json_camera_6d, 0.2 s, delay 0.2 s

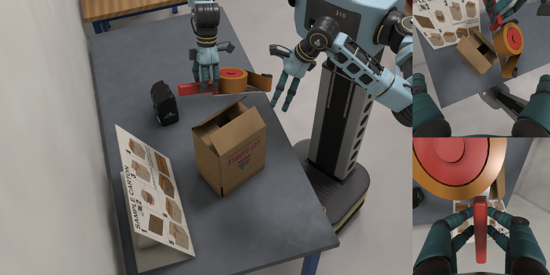R -1 -162 1431, -1 86 51, 37 48 -79, 15, tips 18 -17 130, 19 15 131, -19 15 130, -19 -17 130. L 203 -158 1318, -39 45 80, 10 -85 52, 112, tips 18 95 113, 19 -93 114, -19 -95 113, -19 92 115. Base. Camera 2192, -7 -63 -77
{"right": {"position": [-0.001, -0.162, 1.431], "rotation": [0.928, -0.180, 0.325, 0.371, 0.481, -0.794], "gripper": 0.015, "thumb": [0.018, -0.017, 0.130], "index": [0.019, 0.015, 0.131], "middle": [-0.019, 0.015, 0.130], "ring": [-0.019, -0.017, 0.130]}, "left": {"position": [0.203, -0.158, 1.318], "rotation": [-0.914, -0.285, -0.290, 0.099, -0.848, 0.521], "gripper": 0.112, "thumb": [0.018, 0.095, 0.113], "index": [0.019, -0.093, 0.114], "middle": [-0.019, -0.095, 0.113], "ring": [-0.019, 0.092, 0.115]}, "base": [0.000, 0.000, 0.000]}

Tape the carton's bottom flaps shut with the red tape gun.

{"right": {"position": [-0.120, -0.146, 1.367], "rotation": [0.916, 0.280, 0.288, 0.263, 0.123, -0.957], "gripper": 0.000, "thumb": [0.019, 0.007, 0.118], "index": [0.019, -0.022, 0.106], "middle": [-0.019, -0.021, 0.107], "ring": [-0.019, 0.019, 0.109]}, "left": {"position": [0.125, -0.156, 1.379], "rotation": [-0.878, 0.112, -0.465, -0.384, -0.746, 0.545], "gripper": 0.112, "thumb": [0.019, 0.095, 0.112], "index": [0.019, -0.094, 0.113], "middle": [-0.019, -0.094, 0.112], "ring": [-0.019, 0.094, 0.113]}, "base": [0.000, 0.000, 0.000]}
